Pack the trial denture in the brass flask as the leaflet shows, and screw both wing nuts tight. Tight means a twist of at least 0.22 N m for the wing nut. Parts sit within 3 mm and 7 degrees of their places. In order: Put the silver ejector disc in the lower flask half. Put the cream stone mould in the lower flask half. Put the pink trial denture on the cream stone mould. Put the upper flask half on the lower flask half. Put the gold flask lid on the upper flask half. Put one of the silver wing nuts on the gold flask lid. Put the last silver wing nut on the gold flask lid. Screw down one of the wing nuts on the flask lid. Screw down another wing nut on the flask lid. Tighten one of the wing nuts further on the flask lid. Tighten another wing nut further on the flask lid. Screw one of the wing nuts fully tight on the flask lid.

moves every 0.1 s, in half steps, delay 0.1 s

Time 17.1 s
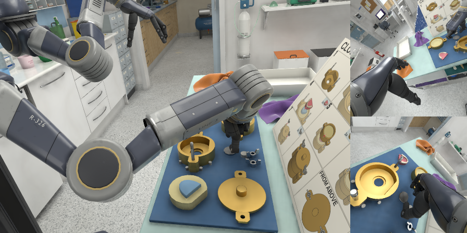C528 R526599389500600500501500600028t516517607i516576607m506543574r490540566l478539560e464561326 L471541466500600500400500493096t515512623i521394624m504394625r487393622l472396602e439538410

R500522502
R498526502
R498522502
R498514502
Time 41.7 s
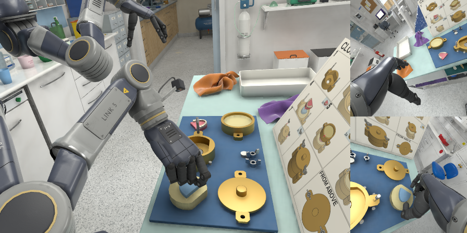C528 R495593352500600500569500427030t516516607i516578607m506544575r490540566l479539560e448561302 L471541466500600500400500493096t515512623i521394624m504394625r487393622l472396602e439538410

hold
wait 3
R498506500
R498516500
R498524500500502500500
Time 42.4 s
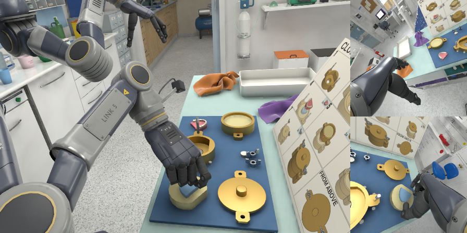C528 R495595352500600500569500427030t516516607i516578607m506544575r490540566l479539560e447562301 L471541466500600500400500493096t515512623i521394624m504394625r487393622l472396602e439538410

R500530500
R500524502
R498514502
hold
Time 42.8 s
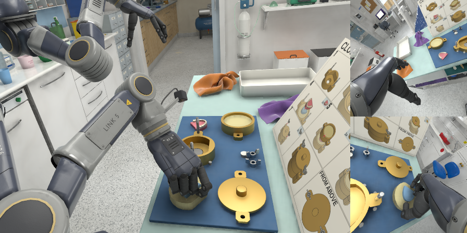C528 R495600352500600500568500427030t516516607i516578607m506544575r490540566l479539560e446564302 L471541466500600500400500493096t515512623i521394624m504394625r487393622l472396602e439538410

hold
hold
Rt500503499i500496500
Rt501505499
Ri501495500
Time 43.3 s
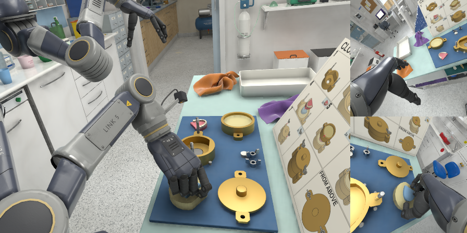C528 R495600352500600500568500427028t516517606i516576607m506544575r490540566l479539560e446564302 L471541466500600500400500493096t515512623i521394624m504394625r487393622l472396602e439538410

Rt501504500i501495500
hold
Rt500498500i499500500
Rt500505499i501493498m500500498r500500499l500500499
Rt500514496i502486494m500500497r500500497l500500497
Rt502520494i504481491m500500497l501500497
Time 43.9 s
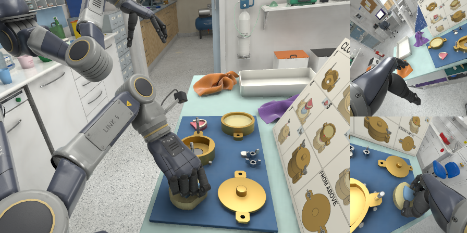C528 R495600352500600500568500427021t517521606i517571607m506544573r490540566l479539559e446564302 L471541466500600500400500493096t515512623i521394624m504394625r487393622l472396602e439538410

Rm500500497r500500497
Rt502521493i504479491m500500497r500500497l501501498
R498500502t501521492m500500497l500500498
Rm500500497r500500497l500500498
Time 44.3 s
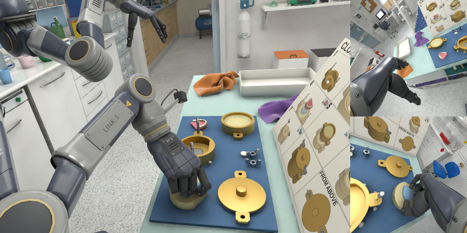C528 R495600352500600500568500427020t518522607i520570608m506544569r490540562l479540556e446564302 L471541466500600500400500493096t515512623i521394624m504394625r487393622l472396602e439538410

Ri501480490m500500497l500500498
Rm500500497r500501497l500501498
R498500502
R498496500m500500497r500501498l500501498
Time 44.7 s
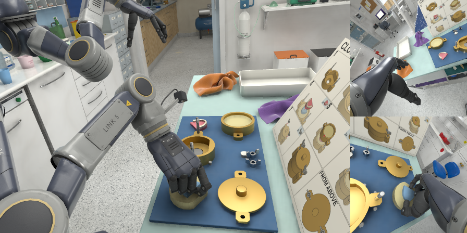C528 R495600352500600500568500427020t517522607i519571608m506544566r490541558l479540553e446564302 L471541466500600500400500493096t515512623i521394624m504394625r487393622l472396602e439538410

R498488500
R498480502
R497466504t502521491m500501499r499501499l500501499e516482500
R498454502e523464495
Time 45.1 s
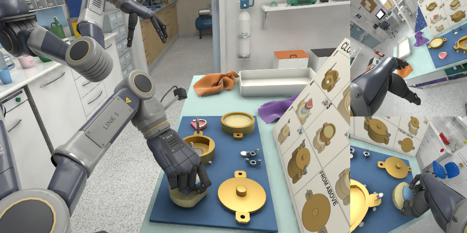C528 R495597352500600500568501427020t517522607i519570608m506544563r490541557l478541551e446563302 L471541466500600500400500493096t515512623i521394624m504394625r487393622l472396602e439538410

R497444504500498500500e532442490
R497436506r500501499e538422489
R500434512498494500500e538416491
R502434518500490500500e532418500
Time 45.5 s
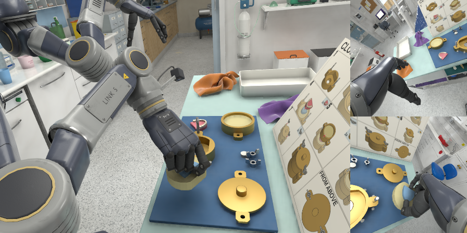C528 R495585353500600500569500428021t518522607i519570608m506545563r490542556l478542551e453551300 L471541466500600500400500493096t515512623i521394624m504394625r487393622l472396602e439538410

R502440529500486500500e529420506
R505448539500482500500e529418512
R508462549500476500500e526422518
R508474560500472500500e525428523
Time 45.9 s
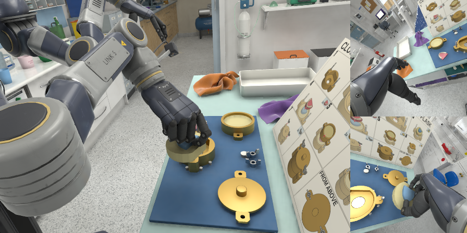C528 R497573360500600500578500437021t518522607i519570608m506545563r490543556l478542551e460533301 L471541466500600500400500493096t515512623i521394624m504394625r487393622l472396602e439538410

R510486566500468500500e522434531
R509494568500466500500e518444529
R509500568502466500500e518468535
R512506566502468498500e518494531
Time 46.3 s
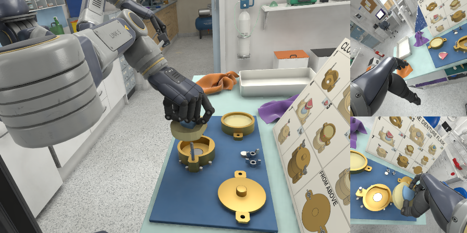C528 R500571374500600499591500458021t518522607i519570608m506545563r490543556l478542551e465518307 L471541466500600500400500493096t515512623i521394624m504394625r487393622l472396602e439538410

R509518558500472498500e518510531
R506526547500476500500
R504532535502482500500e510532517
R501538522502488498500e507540511
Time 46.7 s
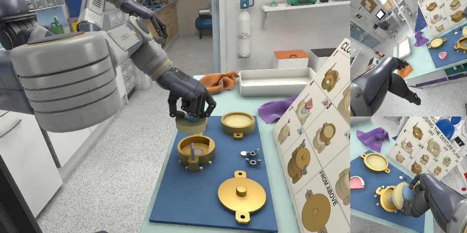C528 R502576386500600500598500478021t518522607i519570608m506545563r490543556l478542551e468519314 L471541466500600500400500493096t515512623i521394624m504394625r487393622l472396602e439538410

R499542510e505530507
R499540504500498500500
R498534502
R498524502
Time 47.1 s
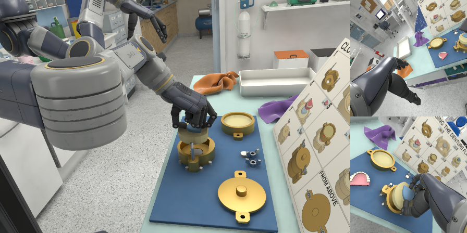C528 R503585388500600500598500482021t518522607i519570608m506545563r490543556l478542551e469526315 L471541466500600500400500493096t515512623i521394624m504394625r487393622l472396602e439538410

R498516502
R496508501
R496502501t503521491
hold
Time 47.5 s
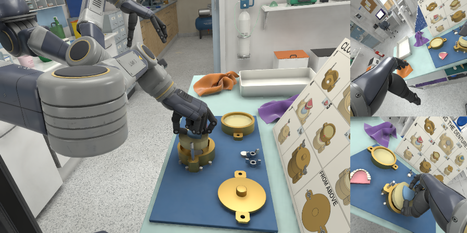C528 R502589388500600500598500482021t518522607i519570608m506545563r490543556l478542551e469528315 L471541466500600500400500493096t515512623i521394624m504394625r487393622l472396602e439538410

hold
hold
hold
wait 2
R498498498500498500500
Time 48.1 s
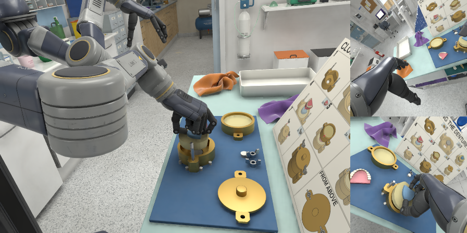C528 R502589388500600500598500482021t520522607i519570608m506545563r490543556l478542551e469528315 L471541466500600500400500493096t515512623i521394624m504394625r487393622l472396602e439538410

R500500498500496500500
R500502498500494502500
R499504496
R498508498500498500500
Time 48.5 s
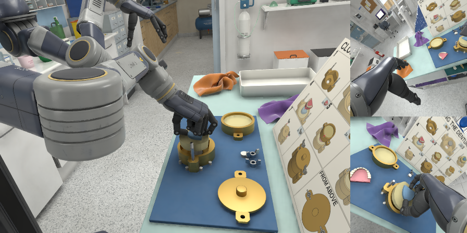C528 R503590388499600500599501485021t520522607i519570608m506545563r490543556l478542551e469529314 L471541466500600500400500493096t515512623i521394624m504394625r487393622l472396602e439538410

R498510502
R498512502
R498516500
R498520500e501506506
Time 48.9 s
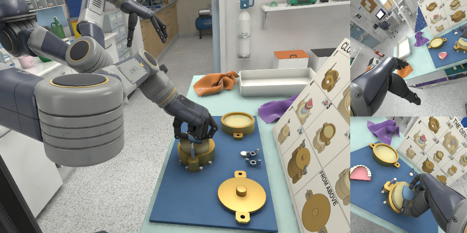C528 R503593388499600500599501486021t520522607i519570608m506545563r490543556l478542551e469530314 L471541466500600500400500493096t515512623i521394624m504394625r487393622l472396602e439538410

R498520502
R498514502t500521490
R498506500
hold
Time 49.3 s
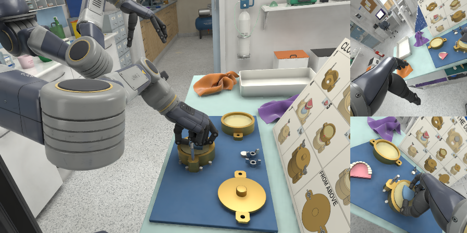C528 R503597388499600500599501486021t520522607i519570608m506545563r490543556l478542551e469532314 L471541466500600500400500493096t515512623i521394624m504394625r487393622l472396602e439538410

hold
hold
R498498502
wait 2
R498500500t499511496i500489496
Rt500499500i500499500
Rt500498500i500501500
Rt500497500i501503500
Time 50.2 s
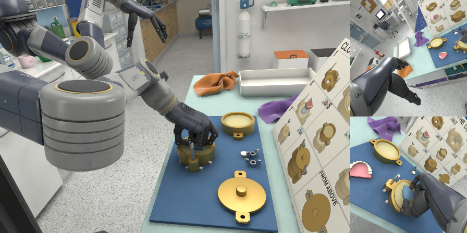C528 R503597388499600500599501486021t519522607i518570608m506545563r490543556l478542551e468532314 L471541466500600500400500493096t515512623i521394624m504394625r487393622l472396602e439538410

Rt499496500i500504500
Rt497493502i499508501m500499503r500499502l500499501
R496498501t497495501i498507501m500499507r500497503l501497503
Rt497497501i497507502m500498507r500498506l500499504
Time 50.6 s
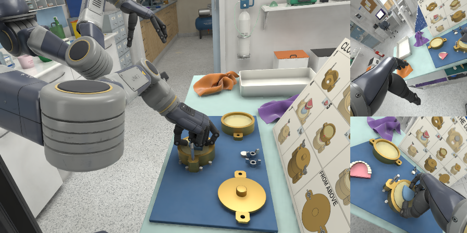C528 R503598387499600500599501486028t519516608i518575608m506545563r490542556l478542551e468532314 L471541466500600500400500493096t515512623i521394624m504394625r487393622l472396602e439538410

Rt498499500i497504501m500500506r500499504l500499503
Rt499500500m500500505r500500503l501499505
Ri498503501r500500502
Rr500500502l501500504
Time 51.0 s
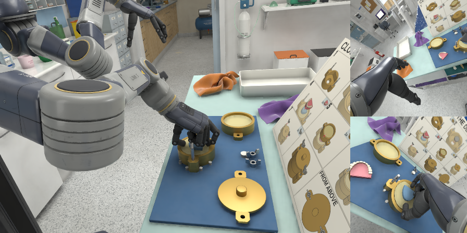C528 R503597388499600500599501486033t516514608i515580609m506543572r490540562l478539556e468532314 L471541466500600500400500493096t515512623i521394624m504394625r487393622l472396602e439538410

R500500500m500500501r500500502l500500502
Rr500500502
R498498500r500500502
R498496500i499501501
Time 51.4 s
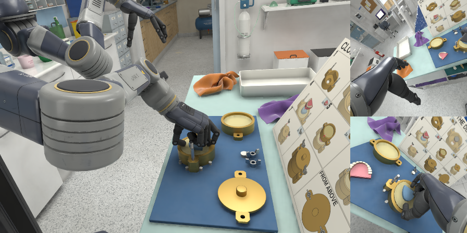C528 R503597388499600500599501486033t516514608i515580609m506543574r490540564l479539559e468532314 L471541466500600500400500493096t515512623i521394624m504394625r487393622l472396602e439538410

R498486500i499500500
R498472502
R498456502i500498499
R498444502e502468500
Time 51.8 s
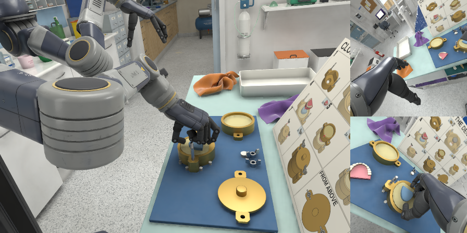C528 R503594387499600500599501485033t516514608i515581610m506543574r490540566l479539560e468531314 L471541466500600500400500493096t515512623i521394624m504394625r487393622l472396602e439538410

R498440502500500498500e502464500
R498442502e501472496
R498454500e498478498
R498470502
